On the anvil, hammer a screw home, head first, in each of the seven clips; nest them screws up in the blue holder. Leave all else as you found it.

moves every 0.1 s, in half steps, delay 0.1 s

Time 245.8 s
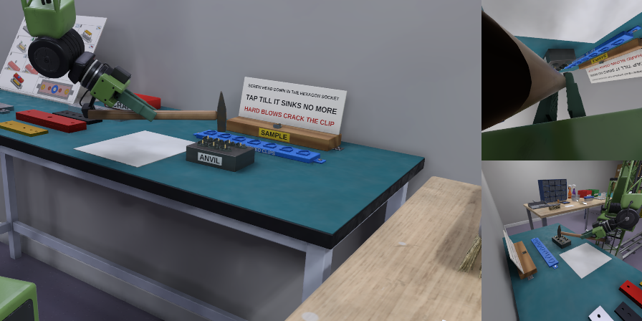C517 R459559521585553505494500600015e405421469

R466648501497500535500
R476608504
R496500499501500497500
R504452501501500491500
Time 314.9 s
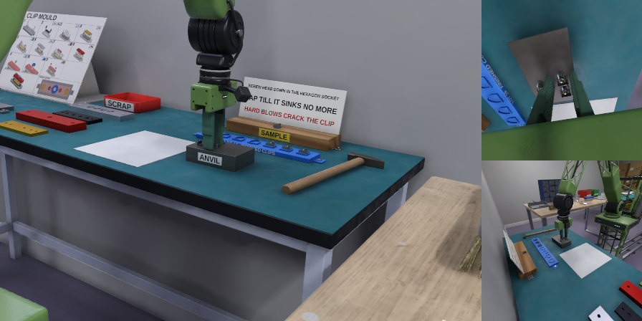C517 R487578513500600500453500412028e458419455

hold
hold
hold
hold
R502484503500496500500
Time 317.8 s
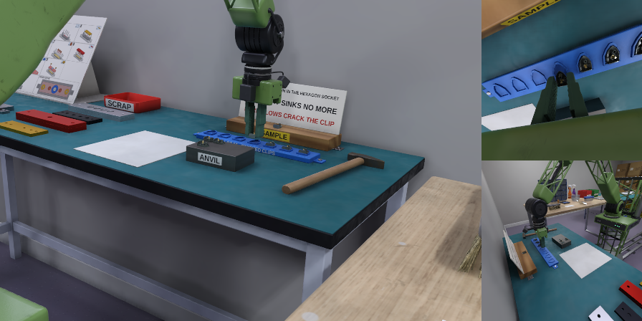C517 R510580546500600500579500439019e471439470

hold
hold
hold
hold
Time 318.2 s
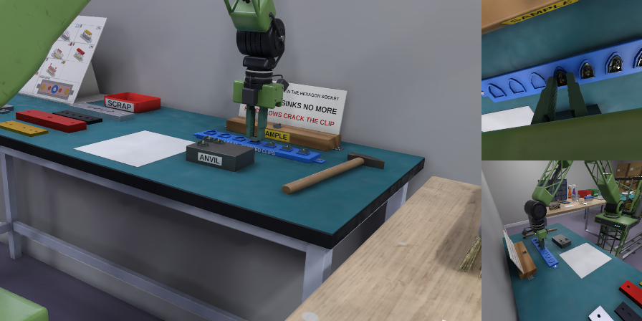C517 R511581547500600500583500444019e471440471

R498502501501500502500
R498506501
R500508500
R500506500
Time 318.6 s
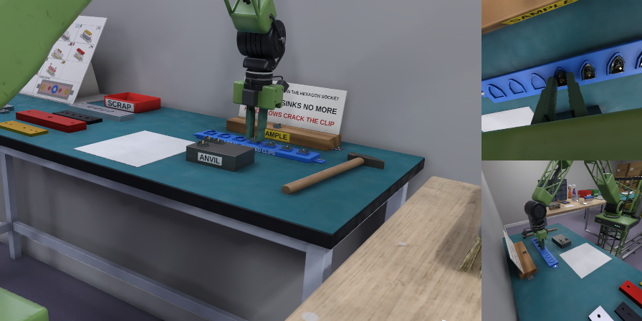C517 R510582547499600500583501444019e472440472

R500504500500500500506
hold
hold
hold
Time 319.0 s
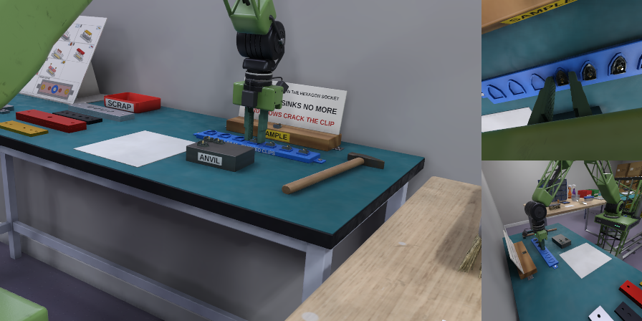C517 R510583547499600500583501444025e472441472

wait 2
R499486498500504500500
R497470495500514500503
R489464486500532500500
R480470477500548500500
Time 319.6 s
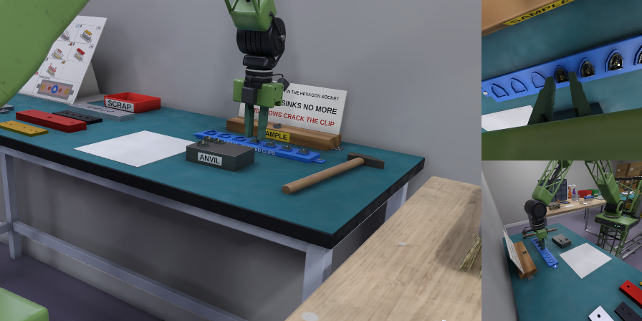C517 R510580547499600500580501440025e471439470

R473478470500558500500
R469480467500562500500
R467486464498562501500
R467488464498562501500
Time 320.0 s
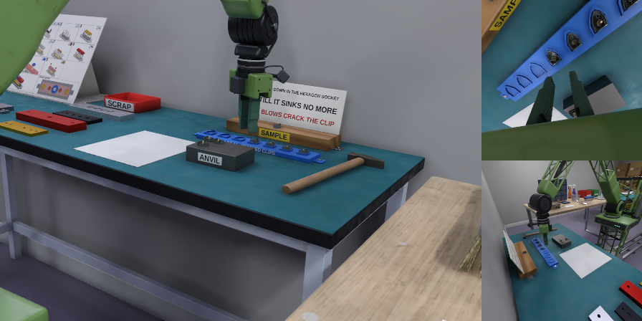C517 R505574541500600501549501413028e467431465

R469492463499562498500
R466494462499562498500
R466494462500562500500
R466498462498560501500
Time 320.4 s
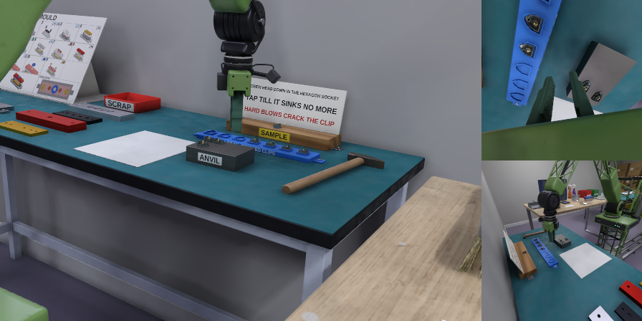C517 R497572532500600500504500400028e462425461

R468504466498558501500
R471510469500554500500
R480514477500544500500
R490512488500530500500
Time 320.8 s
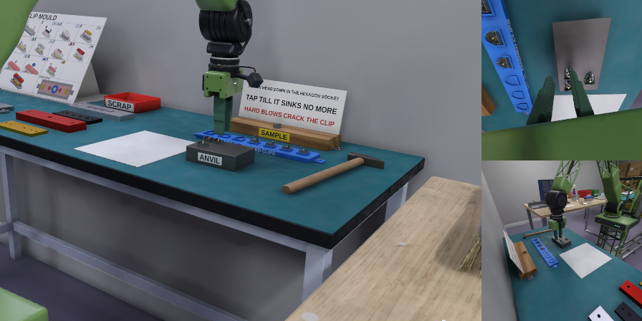C517 R490573525500600500461500408028e459421458

R497508495500514500500
R499502498500504500500
hold
hold
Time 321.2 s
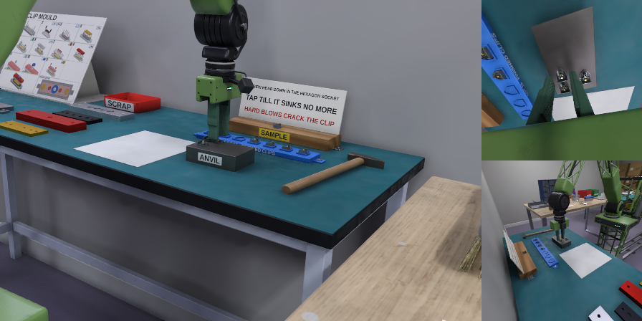C517 R489575523500600500448500414028e458421458

R502510499
R502518499
R502516499
hold
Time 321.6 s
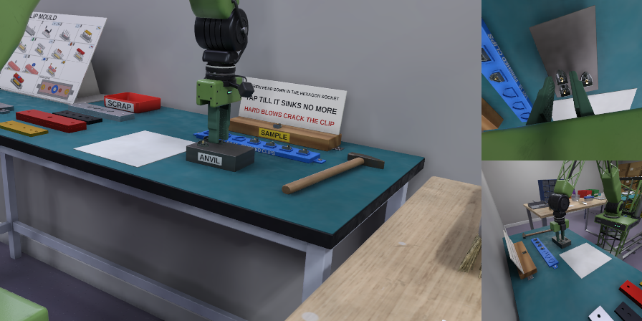C517 R489577523500600500449500414028e459422459

hold
R500500500500502500489
hold
hold
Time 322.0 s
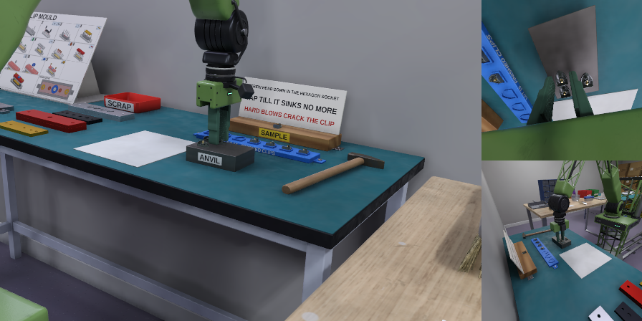C517 R489577523500600500448500415023e459422459

hold
hold
hold
R502488503500494500500
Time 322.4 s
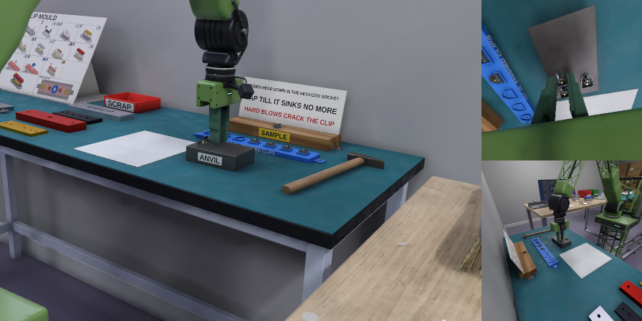C517 R489577523500600500448500415019e459422459

R505476511500484500500
R508480523500466500500
R514494536498450501500
R518500543498442501500
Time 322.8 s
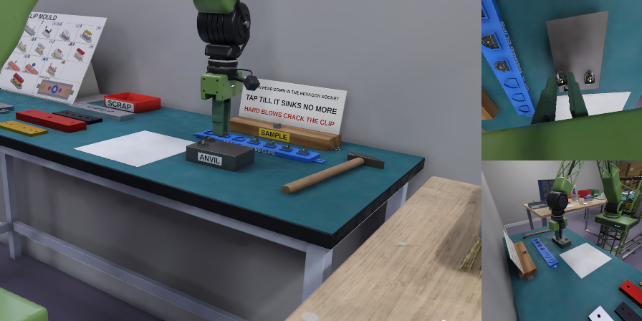C517 R491574526500600500465500406019e459422458

R518502546500440500500
R518504546502440499500
R518508546500438500500
R519508545500438500500
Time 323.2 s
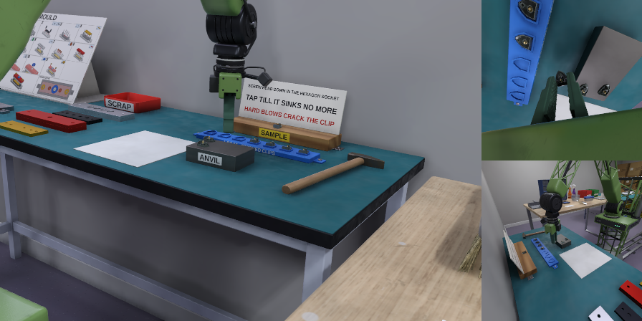C517 R495575536500600500510500400019e461427463

R518508546501440502500
R516510544501440502500
R516514544502440499500
R516516540502442499500
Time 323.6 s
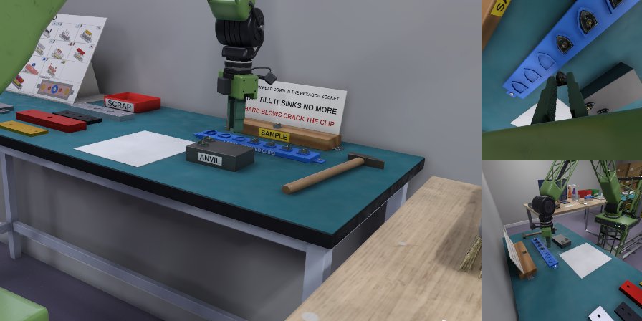C517 R499577546500600500553500415019e463433469

R514520534500446500500
R511518524500458500500
R503516512500470500500
R500508504
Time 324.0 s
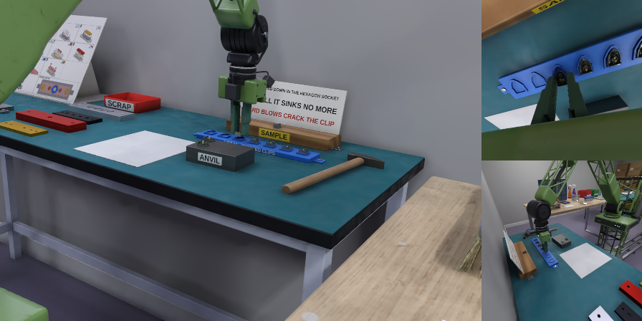C517 R501581553500600499580500440019e465440474

R501504502502496499500
hold
hold
R500500500502502499500
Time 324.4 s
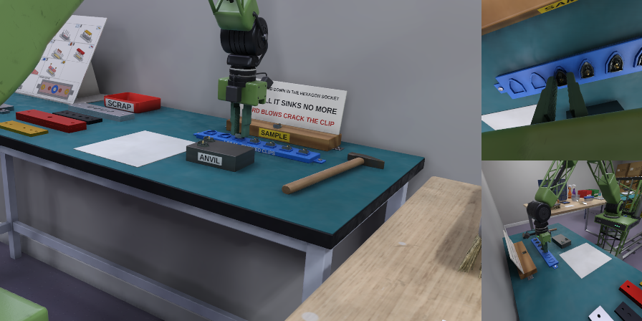C517 R501581553500600500583500443019e465441475

R500502500504504495500
R500504500
R500506500
R500508500
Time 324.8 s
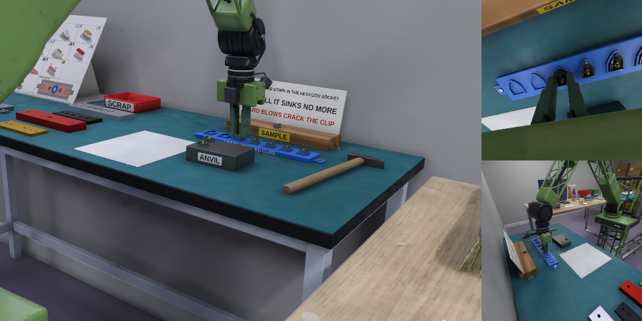C517 R501582553502600502581499442019e465440475

R500504500500500500506
R500502500
hold
hold
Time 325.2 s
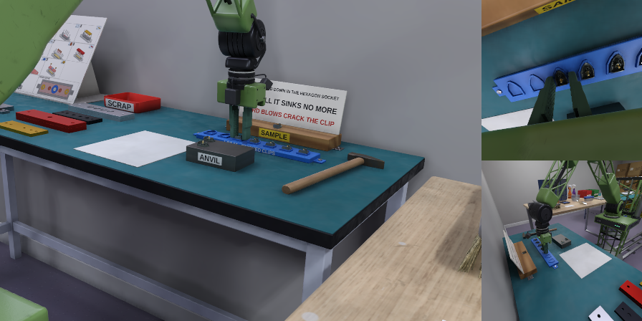C517 R501583553502600502581499442025e465440475

hold
hold
R499486498500504500500
R496470493500512500503
R487462480500532500500
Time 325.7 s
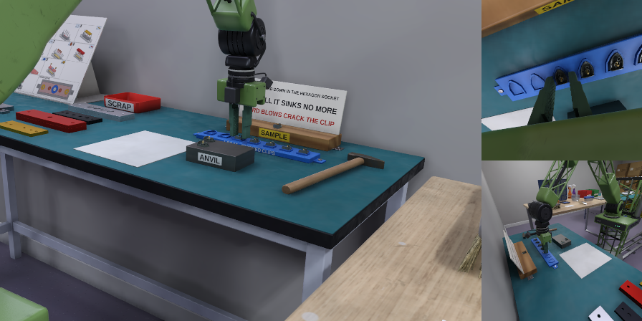C517 R501581553502600502580499440025e465440474

R479468464498548501500
R473474451498556501500
R470480446501560502500
R470486446501562502500
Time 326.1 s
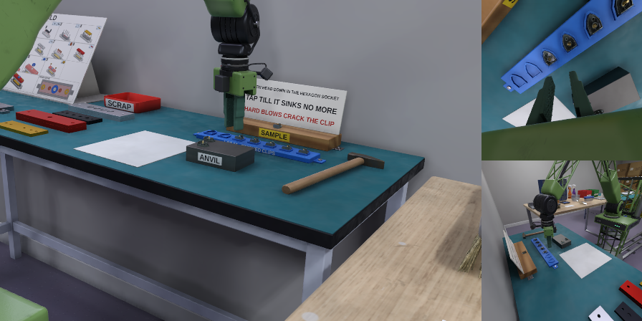C517 R496574544502600501553499415028e461432468

R469488444498562501500
R469490444498560501500
R468494442499560503500
R470496443499560503500
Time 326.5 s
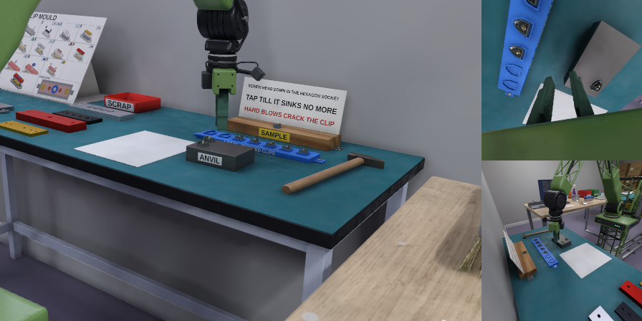C517 R489572532502600500509500400028e457424461

R469500444499560503500
R469504448500558500500
R473510451500554500500
R480514465499542503500
